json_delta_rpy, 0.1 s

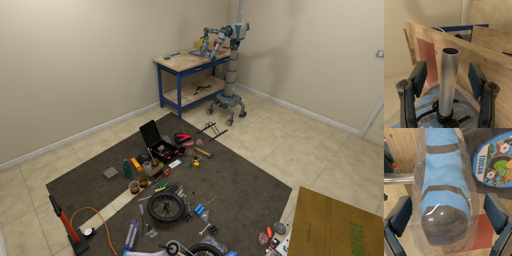R 508 63 1078, 4 -2 -100, 100 -8 4, 96. L 371 67 987, -6 -86 -50, 2 50 -86, 60. Base. Camera -1807 2521 1966, 58 -56 -59, -68 -73 2

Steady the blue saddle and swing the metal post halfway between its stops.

{"right": {"position": {"x": -0.3, "y": 0.2, "z": 7.3}}, "left": {"position": {"x": 0.5, "y": 6.1, "z": 3.7}}}
